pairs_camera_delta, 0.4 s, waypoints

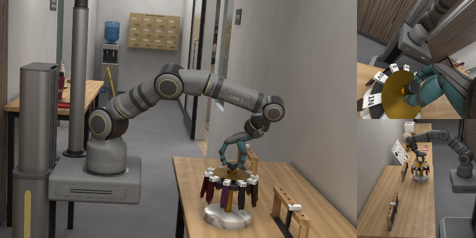R 167 138 1478, -8 98 19, -86 -16 48, 39, tips 12 13 104, 18 65 105, 4 65 105. Base. Camera 594, 8 -98 -19

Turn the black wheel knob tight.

position x=+0 y=+0 z=+0 rotation rx=+0.0 ry=+0.1 rz=+0.0 grip=-10 thumb thumb_x=+1 thumb_y=+8 thumb_z=-1 index index_x=+0 index_y=-5 index_z=+0 middle middle_x=+0 middle_y=-4 middle_z=+0 | base forward=+0 left=+0 turn_left=+0.0
